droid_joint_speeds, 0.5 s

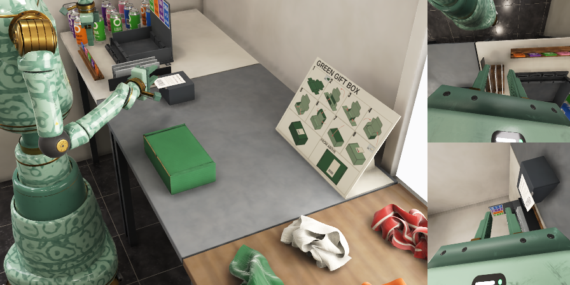R joints -5 15 -20 115 64 -26 -129, 445 -59 1000, 75 66 -7, -6 -5 -100, 30. L joints 108 66 -119 139 108 -89 82, 304 255 1030, 0 -1 -100, 30 95 -1, 40. Torso joints 411. Base. Camera -104 -1664 1903, 36 73 -59, 90 -45 -1

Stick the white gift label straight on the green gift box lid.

[0.10, 0.14, -0.31, -0.23, 0.20, 0.38, -0.34, 0.73, 0.00, 0.00, 0.00, 0.00, 0.00, 0.00, 0.00, 0.64, 0.000, 0.000, 0.000, 0.000]
